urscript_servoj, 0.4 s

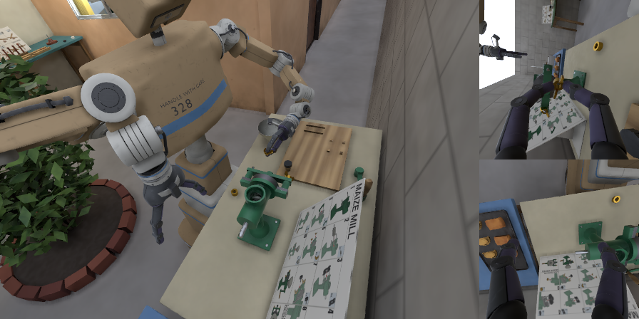R joints 134 48 -114 121 -84 28 69, 329 -319 299, 0 0 -100, 0 100 0, 126, tips 0 -74 146, 0 74 147. L joints 36 46 -60 94 -39 37 41, 324 79 152, -7 -98 -16, -18 17 -97, 11, tips 0 13 146, 0 -15 146. Torso joints 512. Base. Camera 656 -426 754, -49 50 -72, 81 58 -14
servoj([2.3371, 0.8294, -1.9896, 2.1101, -1.4584, 0.4956, 1.2033]) # right
rq_move(0) # right
set_thumb([0.000, -0.074, 0.146]) # right
set_index([0.000, 0.074, 0.147]) # right
servoj([0.6263, 0.7997, -1.0543, 1.6384, -0.6777, 0.6415, 0.7113]) # left
rq_move(232) # left
set_thumb([0.000, 0.013, 0.146]) # left
set_index([0.000, -0.015, 0.146]) # left
set_torso([0.512])
set_base([0.000, 0.000, 0.0000])

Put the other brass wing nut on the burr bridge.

servoj([2.3363, 0.8285, -1.9900, 2.1089, -1.4582, 0.4949, 1.2028]) # right
servoj([0.3492, 0.6888, -0.9334, 1.7637, -0.4384, 0.4580, 0.8832]) # left
rq_move(255) # left
set_thumb([0.000, 0.001, 0.140]) # left
set_index([0.000, 0.003, 0.138]) # left
set_base([0.000, 0.000, 0.0001])
